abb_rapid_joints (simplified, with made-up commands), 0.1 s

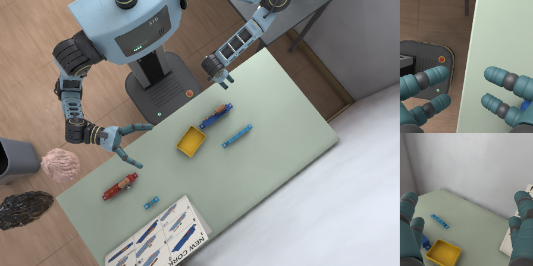R joints -17 23 33 144 -92 60 -125, 419 -219 333, 74 67 -8, 67 -74 4, 112, tips 19 -66 131, 19 66 131, -19 66 131, -19 -66 131. L joints 87 49 -115 132 -109 86 96, 301 200 56, -4 26 -97, 99 16 0, 35, tips 19 25 110, 19 -25 110, -19 -26 110, -19 25 110. Torso joints 690. Base. Camera 591 -112 1221, -11 8 -99, 58 82 0
T_ROB_R: MoveAbsJ [-16.7,23.0,32.8,144.2,-91.8,60.4,-124.5], v10, fine, tool0;
T_ROB_R: g_MoveTo 111.7;
T_ROB_R: Set_thumb [18.6,-65.9,131.1];
T_ROB_R: Set_index [18.6,65.7,131.2];
T_ROB_R: Set_middle [-18.6,65.7,131.2];
T_ROB_R: Set_ring [-18.6,-65.7,131.2];
T_ROB_L: MoveAbsJ [86.7,48.9,-115.0,131.6,-109.0,86.4,95.6], v10, fine, tool0;
T_ROB_L: g_MoveTo 34.6;
T_ROB_L: Set_thumb [18.5,25.5,109.9];
T_ROB_L: Set_index [18.6,-25.3,109.9];
T_ROB_L: Set_middle [-18.6,-25.6,110.0];
T_ROB_L: Set_ring [-18.6,25.4,110.2];
Set_torso [689.9];
Set_base [0.0,0.0,0.0];

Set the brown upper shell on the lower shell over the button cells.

T_ROB_R: MoveAbsJ [-16.1,23.5,32.0,143.3,-92.2,60.2,-124.4], v200, fine, tool0;
T_ROB_L: MoveAbsJ [86.6,48.5,-114.8,130.6,-108.7,86.2,94.9], v300, fine, tool0;
T_ROB_L: g_MoveTo 34.9;
T_ROB_L: Set_thumb [18.5,25.7,110.0];
T_ROB_L: Set_index [18.6,-25.5,109.9];
T_ROB_L: Set_middle [-18.6,-25.7,109.9];
T_ROB_L: Set_ring [-18.6,25.6,110.2];
Set_base [-34.4,-3.9,2.8];
